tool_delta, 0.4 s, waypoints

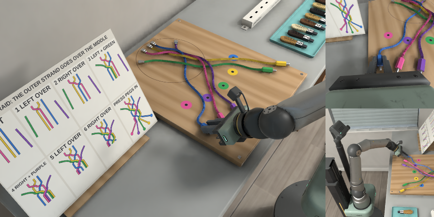R 125 734 583, -58 67 48, 64 1 77, 17. Camera 751, 0 75 66, 100 0 0

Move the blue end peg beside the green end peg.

R530526444506491493483
